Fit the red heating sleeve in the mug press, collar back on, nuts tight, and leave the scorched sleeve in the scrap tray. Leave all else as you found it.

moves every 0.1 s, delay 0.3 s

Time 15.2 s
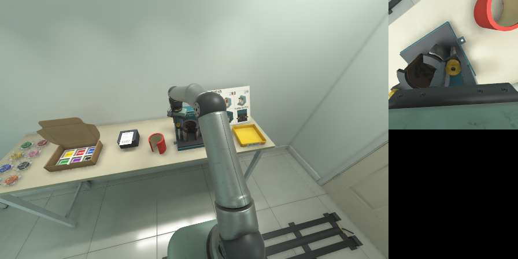C543 R475646414500600500400500500028e515559337 E489543

R500499498500443499500e515505507
R500499499500443500500
R500499499500443500500
R500499499500443499500
R500499499500443499500
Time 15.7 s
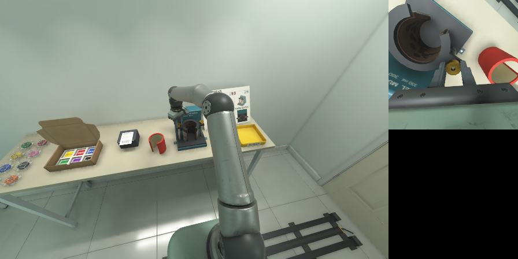C543 R475646414500600500455500411028e522562341 E489543

R500499499500444500500
R500499499500444500500
R500499499500443500500
R499499499500443500500
R499499499500443500500e512510506
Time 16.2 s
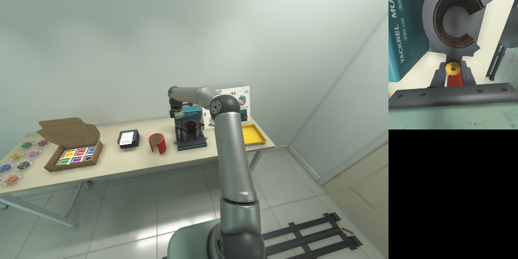C543 R475646414500600500559500419028e528565344 E489543

R499499499500443500500
R499498499500447500500
R499499499500466500500
R499499499500487500500
hold
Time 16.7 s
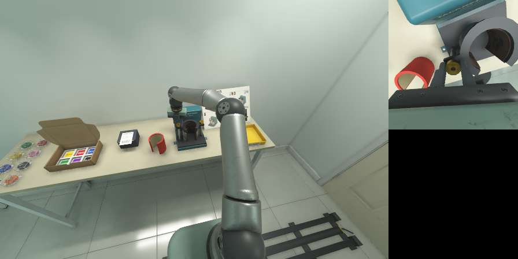C543 R475646414500600500599500515028e534570347 E489543

hold
R499499499500500500510
hold
hold
hold
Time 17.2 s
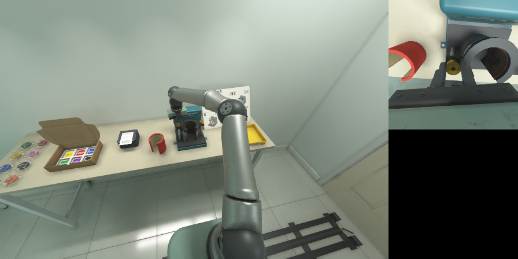C543 R475646414500600500593500536028e534571347 E489543

R500500500500505500500
R500500500500525500500
R500500500500547500500
R500500500500556500500e492493496
R500500500500557500500
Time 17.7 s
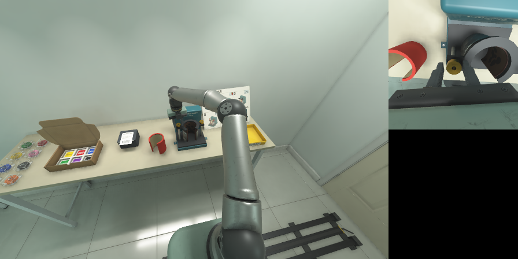C543 R475645414500600500596500528038e533570347 E489543

R501500500500558500500
R500499500500558501500
R500500500500558501500
R500500501500558500500
R500500500499557500500
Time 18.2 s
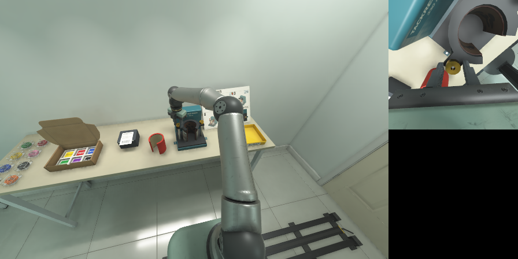C543 R475645414500600500570500429038e528565343 E489543

R500500500500557500500
R500500500500558500500e490495495
R500500499500558500500
R501500500500557500500
R500499500500557501500
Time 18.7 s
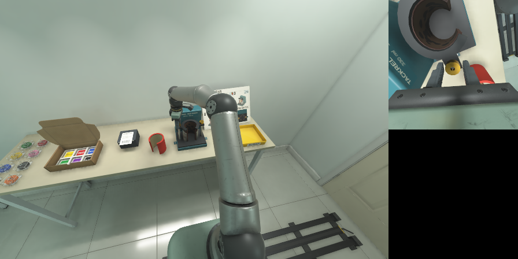C543 R475646414500600500467500406038e521561340 E489543

R500500500500558501500
R500500500499558500500
R499500500500557500500
R500500500500557500500
R500500500500558500500e491499496
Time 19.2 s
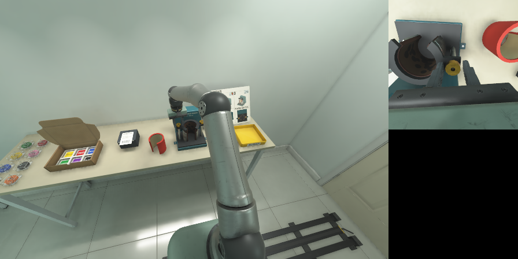C543 R475646414500600500401500489038e514559337 E489543

R500500501500558500500
R501500500500558501500
R500500500500557501500
R500500500500557500500
R500500500500557500500
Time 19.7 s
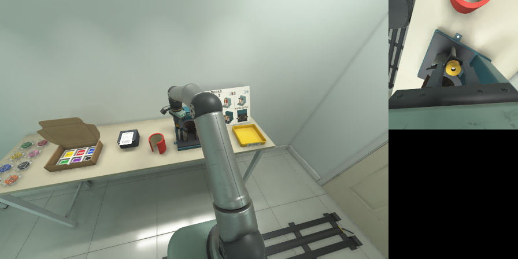C543 R475645414500600500446500584038e508558334 E489543

R500500500500558500500
R500500500500558500500
R500501500500557500500
R500500500500554500500
R500500500500534500500
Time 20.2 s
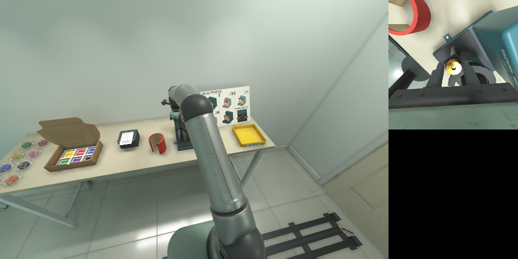C543 R475645414500600500552500585038e500558331 E489543

R500500500500513500462
R500500500500503500500
hold
R500500500500500500500
R500500500500496500500
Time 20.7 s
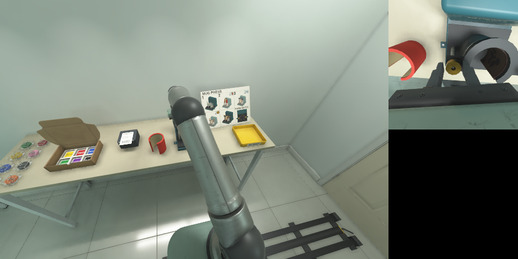C543 R475646414500600500593500536028e496559330 E489543

R500500500500475500500
R499500500500453500500
R499500500500444500500
R499500500500443500500
R499500499500442500500
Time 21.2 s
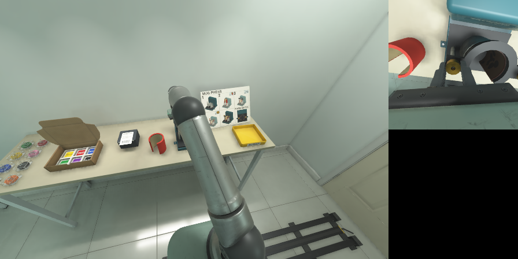C543 R475646414500600500580500560028e499559331 E489543

R499500499500442500500
R499500499500442500500
R499500499500443500500
R499500499500442500500
R499500499500442500500
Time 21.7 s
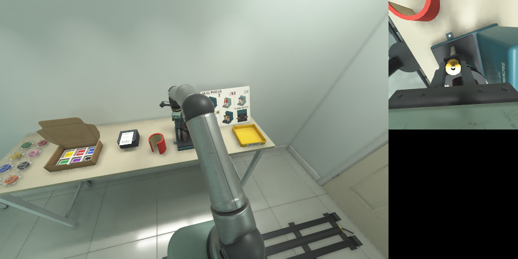C543 R475645414500600500482500598028e505558333 E489543

R499500498500443500500
R499500498500443500500
R499500498500442500500
R499500498500442500500
R499500498500442500500e515503507
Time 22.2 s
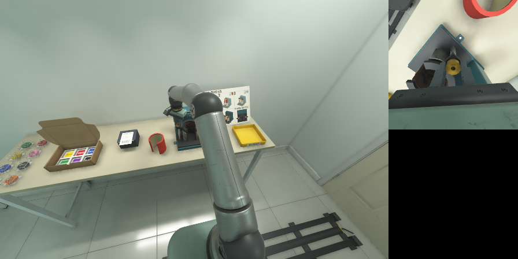C543 R475645414500600500404500528028e512559336 E489543

R500500498500442499500
R500500498500442499500
R500500498500443499500
R500500498500442499500
R500500499500442499500
